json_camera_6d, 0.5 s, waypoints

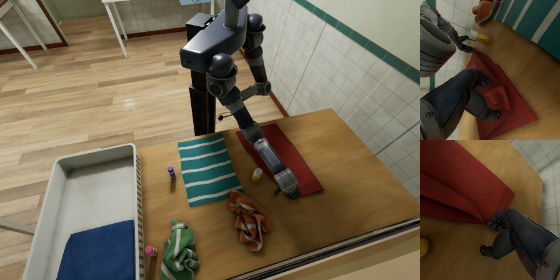R 357 260 927, -19 62 76, 94 -9 32, 53, tips 15 13 124, 21 81 125, 4 81 125, -13 81 121, -28 83 109. L 232 -25 1120, 45 43 78, -26 -77 58, 73, tips 15 -2 124, 21 -91 126, 4 -91 125, -12 -91 122, -28 -92 108. Base. Camera 1733, -1 -59 -80
{"right": {"position": [0.357, 0.260, 0.927], "rotation": [-0.264, -0.776, 0.573, 0.945, -0.089, 0.315], "gripper": 0.053, "thumb": [0.015, 0.013, 0.124], "index": [0.021, 0.081, 0.125], "middle": [0.004, 0.081, 0.125], "ring": [-0.013, 0.081, 0.121], "little": [-0.028, 0.083, 0.109]}, "left": {"position": [0.232, -0.025, 1.120], "rotation": [-0.853, 0.465, 0.238, -0.259, -0.772, 0.580], "gripper": 0.073, "thumb": [0.015, -0.002, 0.124], "index": [0.021, -0.091, 0.126], "middle": [0.004, -0.091, 0.125], "ring": [-0.012, -0.091, 0.122], "little": [-0.028, -0.092, 0.108]}, "base": [0.000, 0.000, 0.000]}

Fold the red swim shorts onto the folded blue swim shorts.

{"right": {"position": [0.357, 0.260, 0.927], "rotation": [-0.264, -0.776, 0.572, 0.945, -0.089, 0.316], "gripper": 0.053, "thumb": [0.015, 0.013, 0.124], "index": [0.021, 0.081, 0.125], "middle": [0.004, 0.080, 0.125], "ring": [-0.013, 0.081, 0.121], "little": [-0.028, 0.083, 0.109]}, "left": {"position": [0.231, -0.027, 1.122], "rotation": [-0.869, 0.448, 0.208, -0.260, -0.773, 0.579], "gripper": 0.073, "thumb": [0.015, -0.002, 0.124], "index": [0.021, -0.092, 0.125], "middle": [0.004, -0.091, 0.125], "ring": [-0.012, -0.091, 0.122], "little": [-0.028, -0.093, 0.108]}, "base": [0.000, 0.000, 0.000]}
